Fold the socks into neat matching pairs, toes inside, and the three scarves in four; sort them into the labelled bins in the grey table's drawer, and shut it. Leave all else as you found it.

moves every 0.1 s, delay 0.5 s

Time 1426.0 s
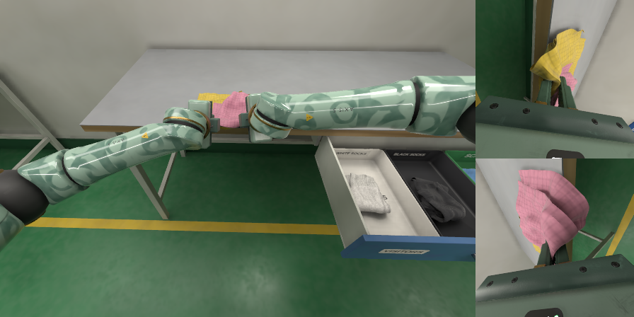C547 R504588364484563576512578438005e578533296 L476588365510553584506415553013e406567287 E500548

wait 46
R500499498 L500499498
L500498496
R501498498 L499498494
R501498497 L499498493
R501498496 L500498492
R501498496 L499498492
R500498497 L499498492
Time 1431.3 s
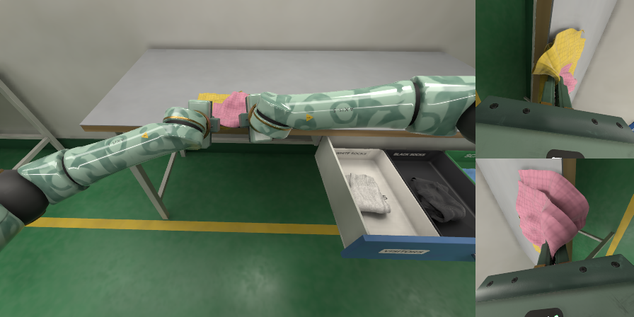C547 R504588363484563576512578438005e578533296 L476588365510553584506415553003e406567287 E500548

R500498497 L499499492
R500497496 L499498491
R501497496e501495499 L499498491e496498499
R501498497e501495499 L499498491
R501498497 L499498492
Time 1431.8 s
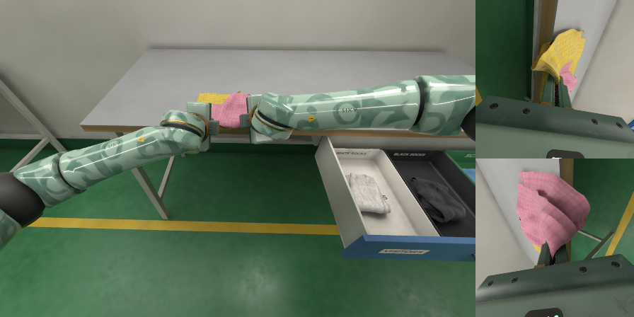C547 R505587362484563576512578438005e579532296 L476587361510553584506415553003e405568286 E500548

R501498497 L499498493
R501498497 L499498493
R501499497 L499498493
R501499498 L499498494
hold
